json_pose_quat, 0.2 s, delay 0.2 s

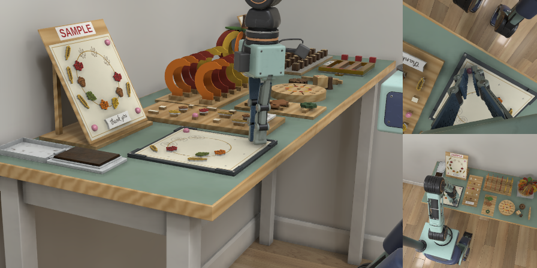R 360 20 28, 0 0 -100, -71 71 0, 12. Base. Camera -104 1221 401, 42 -86 -28, -90 -45 2
{"arm": {"position": [0.360, 0.020, 0.028], "rotation": [0.002, -0.383, 0.924, -0.001], "gripper": 0.012}, "base": [0.000, 0.000, 0.000]}

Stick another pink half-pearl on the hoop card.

{"arm": {"position": [0.360, 0.020, 0.027], "rotation": [-0.001, -0.383, 0.924, 0.001], "gripper": 0.027}}
